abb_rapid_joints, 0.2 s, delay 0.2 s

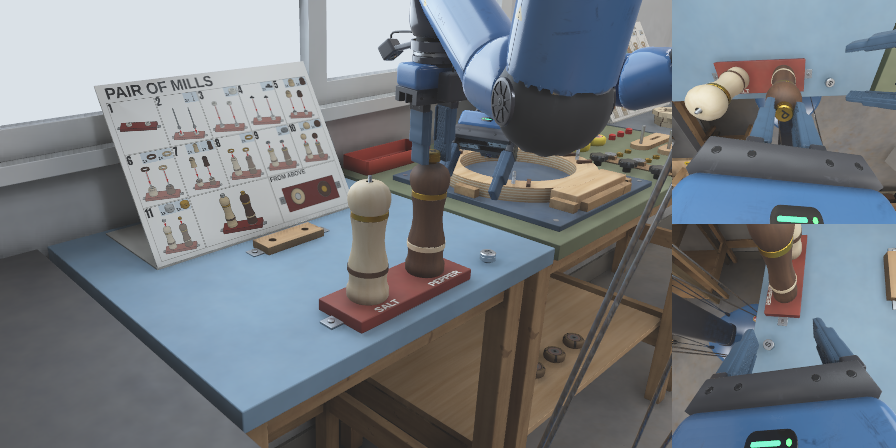R joints 7 4 83 43 -102 73, 417 -108 105, -17 69 -71, 97 24 0, 77. L joints -32 4 109 0 -113 -161, 393 19 186, 0 0 -100, -23 -97 0, 27. Torso joints 824. Base. Camera -141 687 422, 68 -63 -38, -67 -74 0
T_ROB_R: MoveAbsJ [6.9,4.1,82.8,42.6,-102.3,72.7], vmax, fine, tool0;
T_ROB_R: g_MoveTo 77.4;
T_ROB_L: MoveAbsJ [-32.1,4.3,109.1,0.0,-113.5,-161.0], vmax, fine, tool0;
T_ROB_L: g_MoveTo 27.2;
Set_torso [824.1];
Set_base [0.0,0.0,0.0];

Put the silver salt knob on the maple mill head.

T_ROB_R: MoveAbsJ [6.9,4.0,83.0,42.6,-102.3,72.7], vmax, fine, tool0;
T_ROB_L: MoveAbsJ [-32.8,2.7,111.6,-0.8,-112.8,-160.7], vmax, fine, tool0;
T_ROB_L: g_MoveTo 37.0;
Set_base [-0.1,0.0,0.0];
